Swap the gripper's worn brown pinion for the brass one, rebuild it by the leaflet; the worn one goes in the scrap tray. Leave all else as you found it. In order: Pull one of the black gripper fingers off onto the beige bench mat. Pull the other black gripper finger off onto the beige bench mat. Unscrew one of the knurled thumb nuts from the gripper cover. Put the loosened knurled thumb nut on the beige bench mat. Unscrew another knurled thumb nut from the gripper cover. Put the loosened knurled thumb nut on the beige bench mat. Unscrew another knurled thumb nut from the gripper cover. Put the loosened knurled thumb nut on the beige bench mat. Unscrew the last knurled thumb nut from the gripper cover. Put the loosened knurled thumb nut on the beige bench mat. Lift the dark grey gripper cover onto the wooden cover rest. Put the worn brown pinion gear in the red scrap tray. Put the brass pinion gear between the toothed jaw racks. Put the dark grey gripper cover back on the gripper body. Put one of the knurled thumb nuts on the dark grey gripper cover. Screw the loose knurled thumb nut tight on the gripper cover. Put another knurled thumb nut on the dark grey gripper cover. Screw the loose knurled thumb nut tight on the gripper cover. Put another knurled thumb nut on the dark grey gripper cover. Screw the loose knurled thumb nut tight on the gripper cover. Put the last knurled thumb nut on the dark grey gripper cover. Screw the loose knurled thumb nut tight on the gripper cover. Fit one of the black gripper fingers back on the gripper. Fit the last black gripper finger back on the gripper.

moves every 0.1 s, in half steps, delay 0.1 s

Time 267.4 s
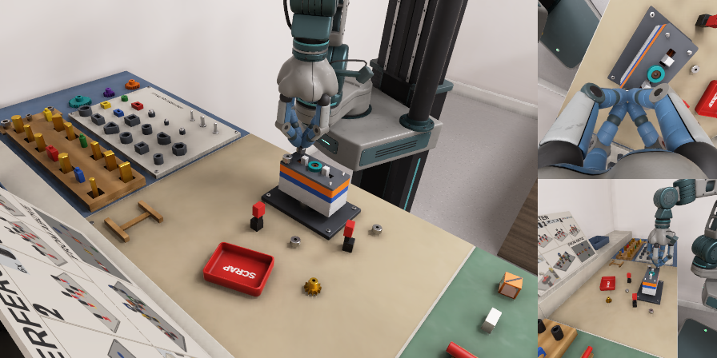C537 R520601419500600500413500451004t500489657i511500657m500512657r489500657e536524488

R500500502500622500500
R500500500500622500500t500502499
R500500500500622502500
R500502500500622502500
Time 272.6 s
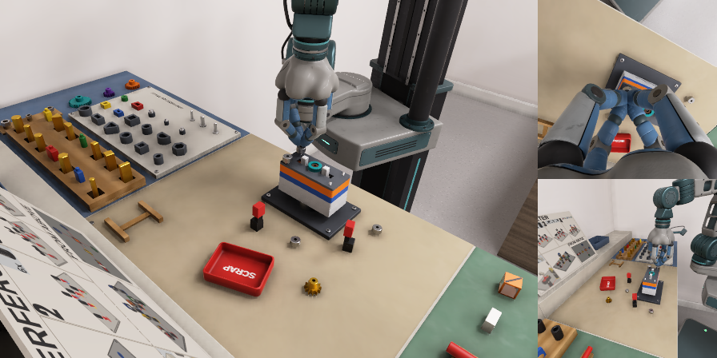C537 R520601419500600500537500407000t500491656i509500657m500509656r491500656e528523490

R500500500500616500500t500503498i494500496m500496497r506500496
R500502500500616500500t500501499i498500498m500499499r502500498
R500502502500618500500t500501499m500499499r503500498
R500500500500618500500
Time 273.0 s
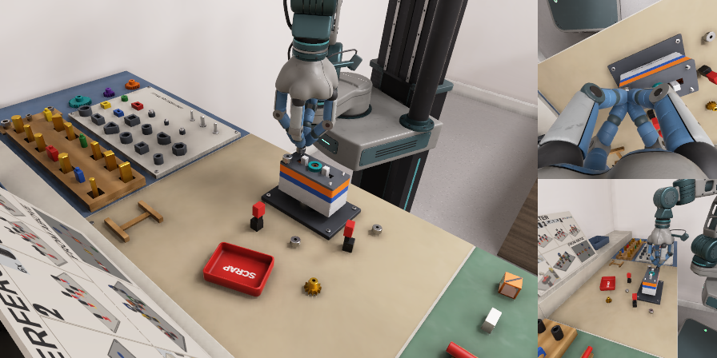C537 R520601419500600500455500411004t500489657i511500657m500512656r489500657e533524489

R500500500500616500500i496500498
R500502500500616500500
R500502500500616500500
R500500500500616500500
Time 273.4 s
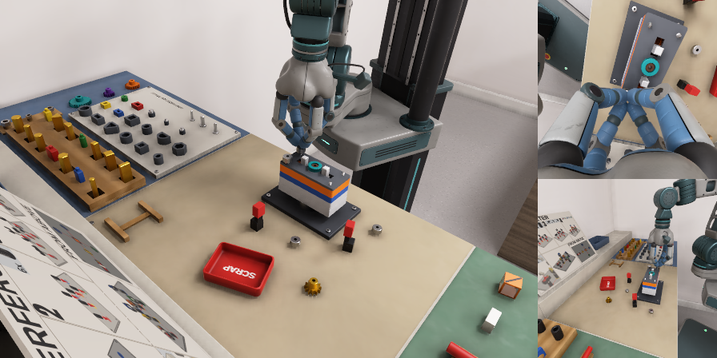C537 R520601419500600500403500476004t500489656i511500657m500512656r489500657e538524488

R500500500500616500500
R500500500500616502500m500497499
R500500500500618502500
R500502500500618500500
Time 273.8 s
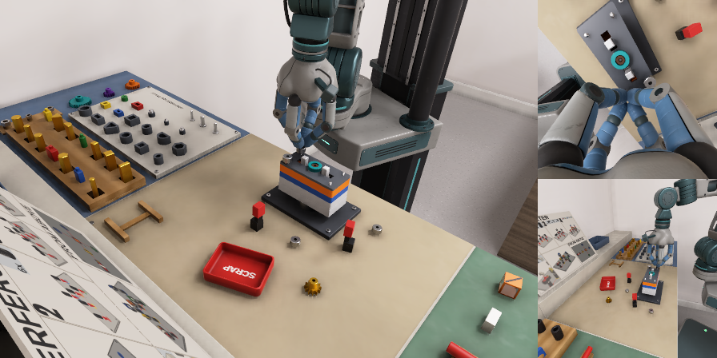C537 R519601419500600500418500558004t500489656i511500657m500512656r489500657e544524486

R500502502500616500500
R500502502500608500500
R502510500500568502500
R500518500500518502500
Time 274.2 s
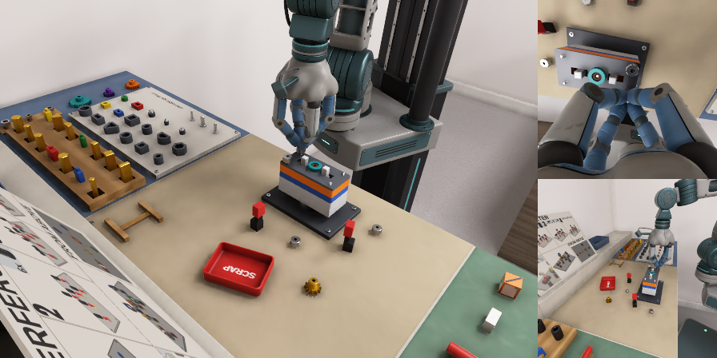C537 R520602419500600500484500599004t500489656i511500657m500512656r489500657e550524483

R500516500500456500500
R500506500500410500500
R498506500502386500500t500513493i480500488m500481489r520500488
R498506500502380500500t500524485i465500474m500467475r534500474
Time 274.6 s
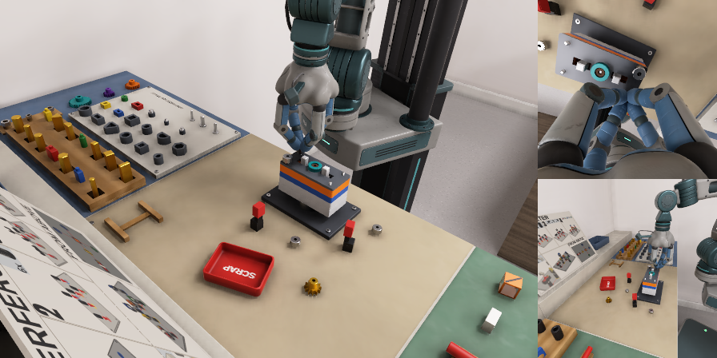C537 R520603419500600500449500586004t500489656i511500657m500511656r489500657e549524484

R498506500500380498500t500529479i459500464m500460465r541500464
R498508500500380498500t500528480m500461467
R498508500500380498500i460500465r541500465
R498508498500382500500
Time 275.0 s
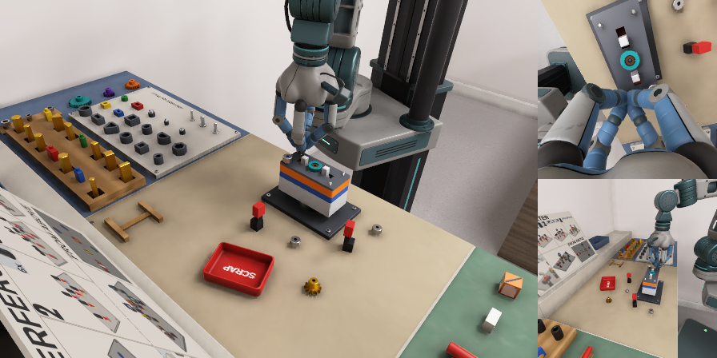C537 R520603419500600500401500517000t500491655i509500656m500509655r491500656e543524486

R498508498500382500500
R498508498500380500500i459500465
R498508498502380498500t500528480m500461467
R498508498502380500500
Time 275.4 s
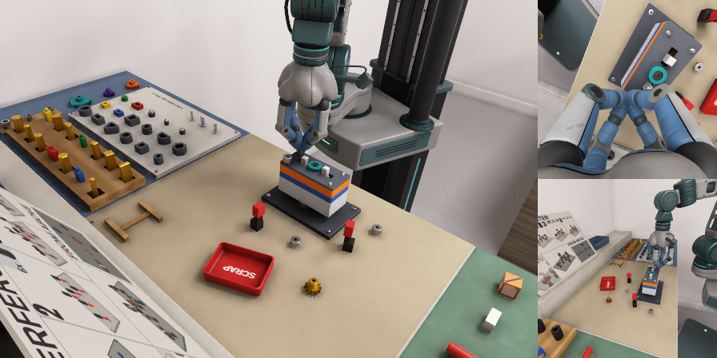C537 R520603419500600500422500437000t500491655i509500656m500509655r491500656e537524488

R498508498500380500500
R498508498500380498500
R498508498500382498500
R500508498500382500500r541500465
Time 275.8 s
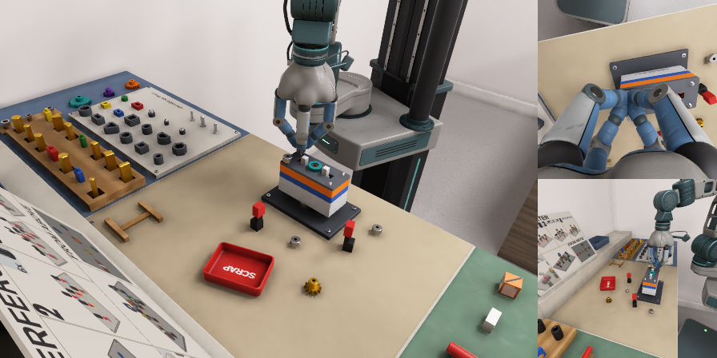C537 R520603420500600500497500400000t500491656i509500656m500509656r491500656e532524489

R500508498500380500500
R500508498500380500500
R500508498500380500500
R500508498500380500500
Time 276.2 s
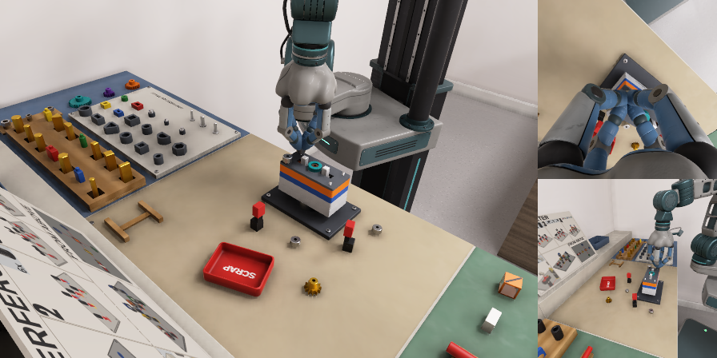C537 R520603419500600500573500432000t500491656i509500656m500509656r491500656e527523489

R500508498500380500500
R500508498500380500500
R500508498500382500500
R500508500500382500500
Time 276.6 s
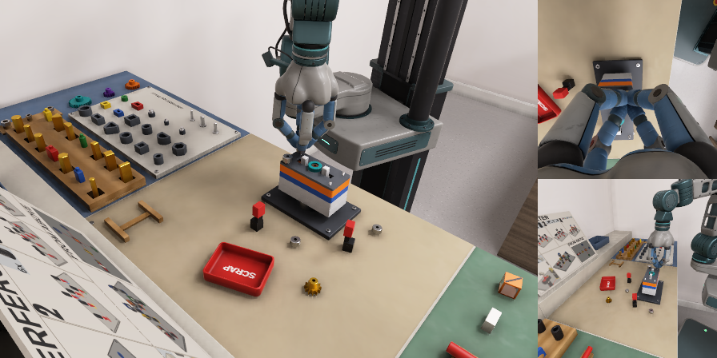C537 R520603419500600500599500511000t500491656i509500656m500509656r491500656e524523490

R500508500500380500500
R500508500500388500500
R500508500500428500500
R500508500500470500500
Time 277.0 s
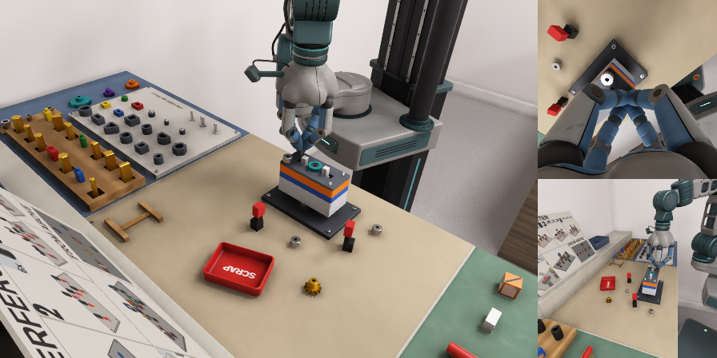C537 R520603419500600500562500579000t500491656i509500656m500509656r491500656e522523490

hold
hold
R500500500t500527482i461500468m500463470r539500468
R500494500t500524485i465500473m500466474r535500473
R500496500500502500500t500516490i474500482m500475483r526500482
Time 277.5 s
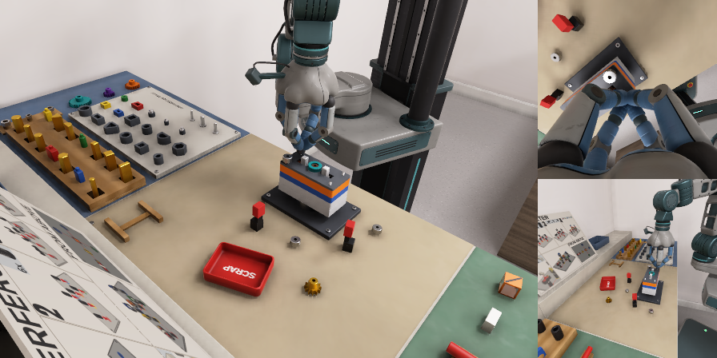C537 R520603419500600500557500582000t500491656i509500656m500509656r491500656e522523490

R502500500500506500500t500501497i494500494m500495495r506500494
R502506500t500490501i509500500m500509501r491500500
R500508500t500490502i511500501m500510502r489500501
R500510500t500492502
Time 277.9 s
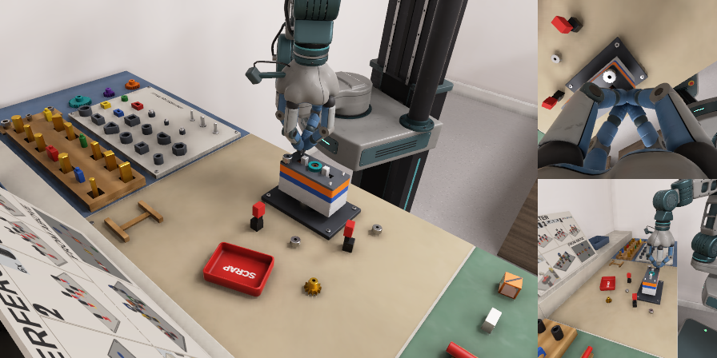C537 R520603419500600500559500581005t500488656i512500656m500512656r488500656e522523490

R500512500i505500501m500505501r495500501
R500512500
R500510502
hold
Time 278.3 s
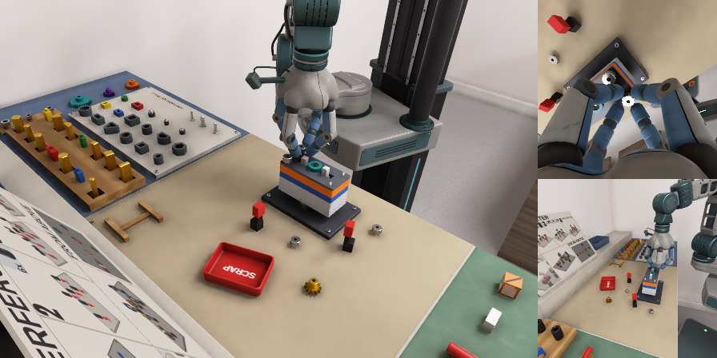C537 R520605419500600500559500581021t500480658i520500657m500520657r480500657e522523489

R500502500
hold
Rt500505500i495500500m500495500r505500500
hold
Rt500505500i495500500m500495500
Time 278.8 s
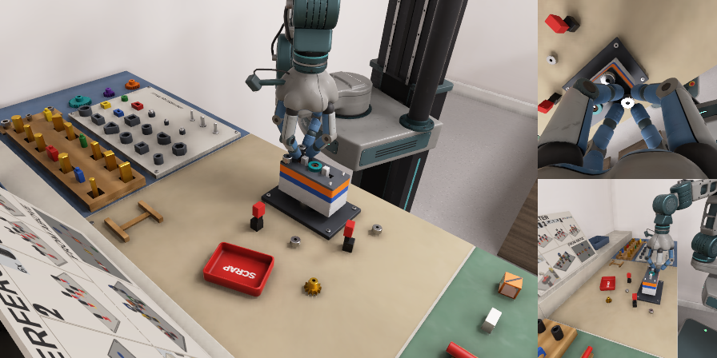C537 R520606419500600500559500581020t500481658i519500657m500520657r481500657e522523489

Rt500501500i500500499m500499500
Rt500504498i495500498m500495498r504500498
Rt500507496i490500495m500490495r509500495
R500498500r509500495
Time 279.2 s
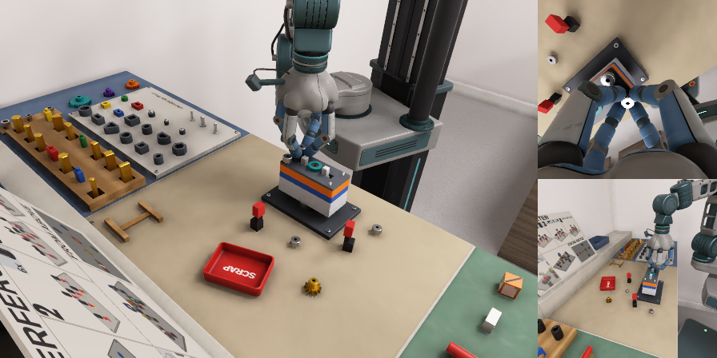C537 R520606419500600500559500581014t500484658i517500657m500517658r484500657e522523489

R500496500m500490495
R500494500
R500490500
R500486500t500504498i494500497m500493497r505500498
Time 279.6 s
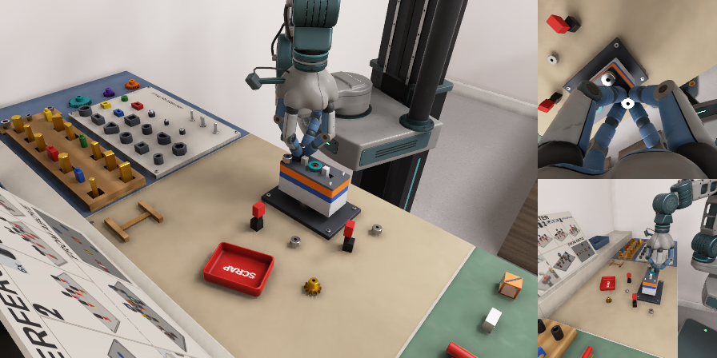C537 R520605419500600500559500581013t500485657i516500657m500516658r484500657e522523489

R500486500
R500490500
hold
hold
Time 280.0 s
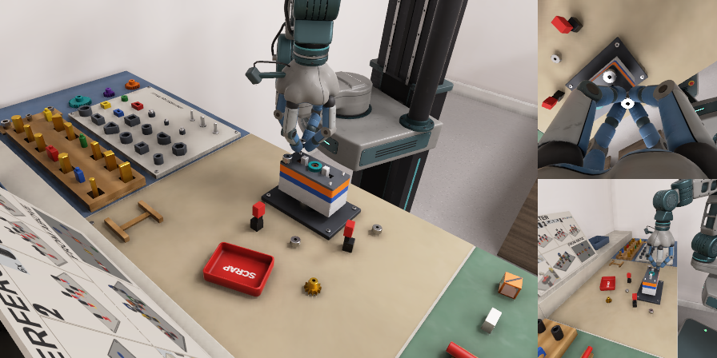C537 R520603419500600500559500581013t500484657i516500657m500517658r484500657e522523490

hold
R496482504500516500500
R489462511500534500500
R473446522500560500500
R460440535500582500500i493500497m500492496r507500497
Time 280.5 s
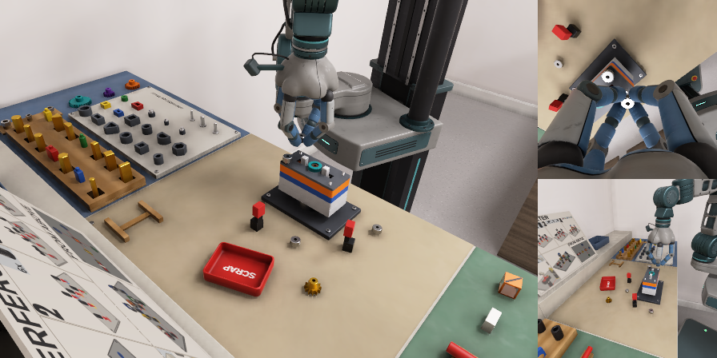C537 R519599420500600500568500573013t500484657i516500657m500517658r484500657e522523492

R455436541500594500500t500505498i492500496m500491495r508500496
R455440541502592500500i491500496m500490495
R460454535502574500500t500506497
R470472526502556500500
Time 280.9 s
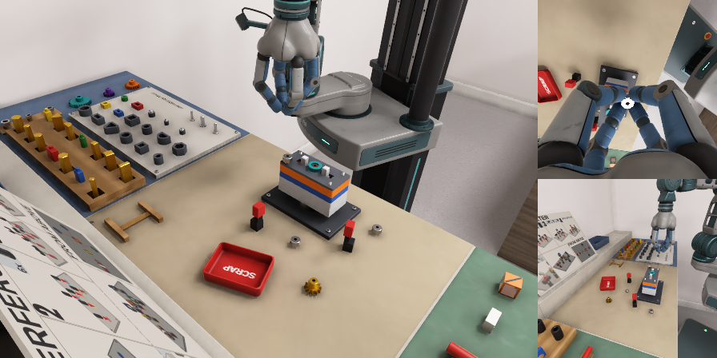C537 R510586428500600500598500519013t500484657i516500657m500516657r484500657e523524499

R479500517500546500500
R489526511500544500500
R494554506502558500500
R498574502502578500500
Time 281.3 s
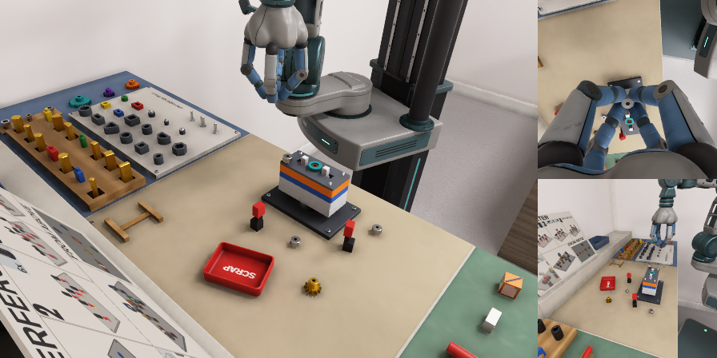C537 R505585432500600500598500481013t500484657i516500657m500516657r484500657e524524502

R500592500500596500500
R500604500500608502500
R500608500500616502500
R500608500498614502500
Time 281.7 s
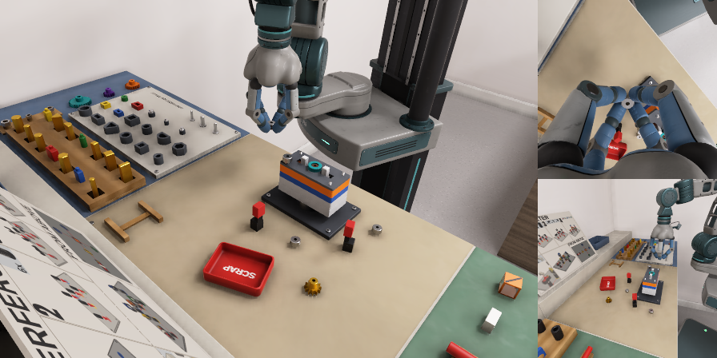C537 R505604433500600501565501424013t500484657i516500657m500516657r484500657e526524499

R500596502498602500500
R500580502498586500500
R500560500498554502500
R500540500498522502500t500504498i493500497m500493496r506500497
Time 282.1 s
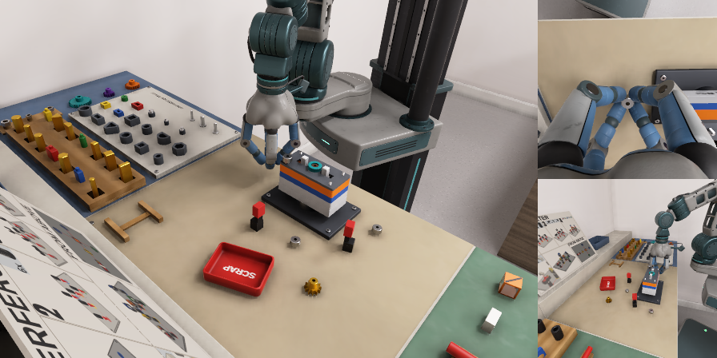C537 R505624433500600501496501400013t500484657i516500657m500516657r484500657e527523491

R500520500t500501499i498500499m500498499r502500499
R500506500500500500500t500499500i501500500m500501500r499500500
Rt500497500i503500500m500503500r497500500
Rt500496500i505500500m500505500r496500500
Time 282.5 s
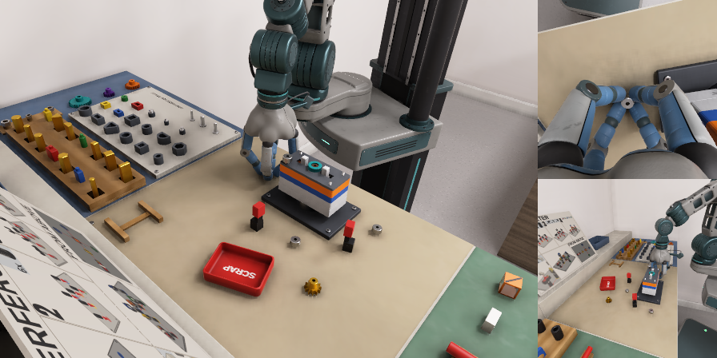C537 R505630433500600500486500401015t500483657i517500657m500517657r483500657e527523487

Ri504500500m500504500
hold
Rt500499500
Rt500499500r499500500
hold
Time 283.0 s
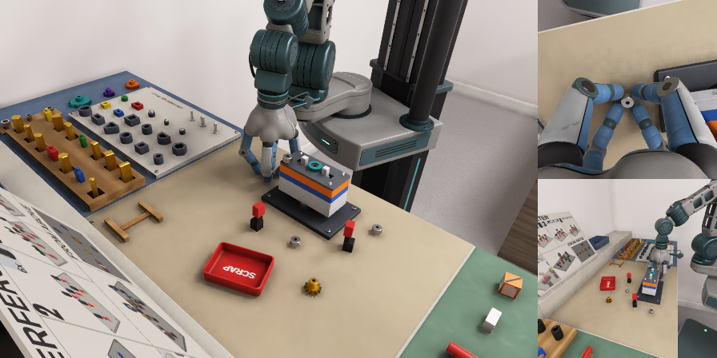C537 R505630433500600500486500401024t500479657i522500657m500522657r479500657e527523487

hold
R500482500t500505500i495500500m500495500r504500500
R500460500500506500500
R500438500500528500500t500505500i495500500m500495500r504500500
R502422496500554500500t500505500i495500500m500495500r505500500
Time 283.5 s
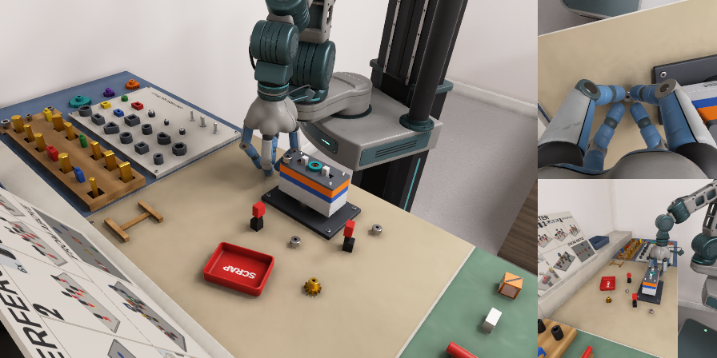C537 R505624433499600500482500402016t500483657i518500657m500518657r482500657e528523490

R505406488500574500500t500505500i495500500m500495500
R509398477500584500500t500505500i495500500m500495500r505500500
R512394469500588500500t500505500i495500500m500495500r505500500
R514394465500588498500t500505500i495500500m500495500r505500500
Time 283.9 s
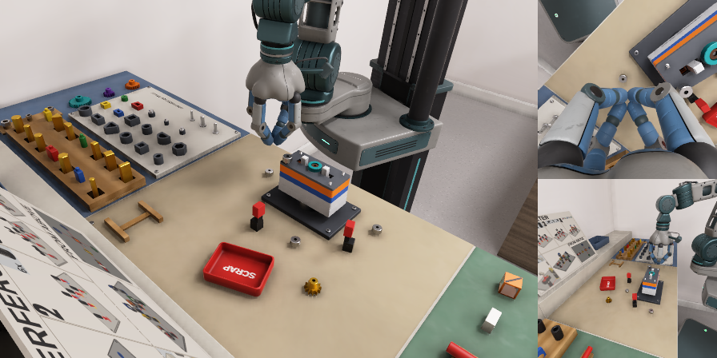C537 R506604429499600500434499425005t500488658i513500658m500513658r487500658e534524495

R514396463502588498500t500506500i494500500m500494500r506500500
R514398463502588500500t500505499i493500499m500494499r507500499
R515400461500586500500t500506497i493500497m500493497r506500497e524496446
R516402463500582500500t500507497i491500496m500491496r508500496e526496442
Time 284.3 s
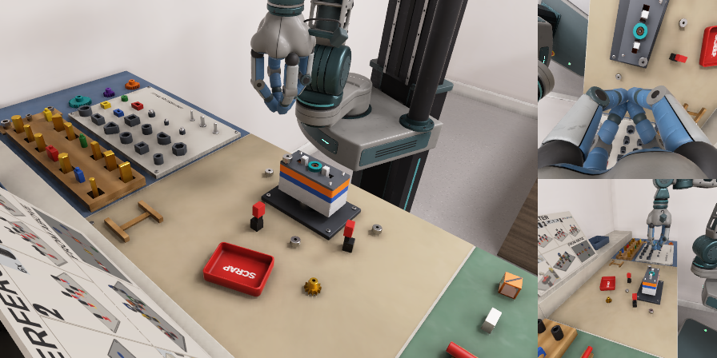C537 R509582422500600500402500479002t500490660i512500660m500511660r488500660e539524488

R514408465502578500500t500507497r508500496
R508414469502576500500t500507497i490500495m500491496r509500496
R508428473500564500500i491500495m500492496r508500496
R509446477500550500500t500506496i492500495
